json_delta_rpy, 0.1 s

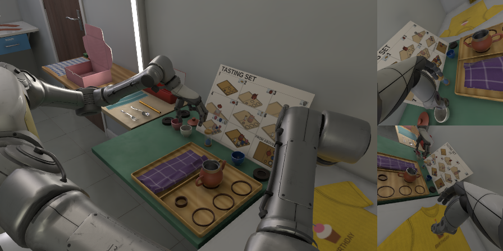R 625 -358 212, 1 1 -100, 59 81 2, 65, tips 12 11 134, 26 91 135, 7 92 135, -11 43 71. L 651 165 114, 1 -2 -100, -72 70 -2, 63, tips 12 -11 134, 26 -91 135, 7 -90 136, -11 -43 71. Base. Camera 144 -686 698, 43 74 -52, 86 -52 -2

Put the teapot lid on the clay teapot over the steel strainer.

{"left": {"position": {"x": 6.6, "y": 21.8, "z": 0.0}, "rotation": {"roll": -0.4, "pitch": 0.0, "yaw": 3.3}}}
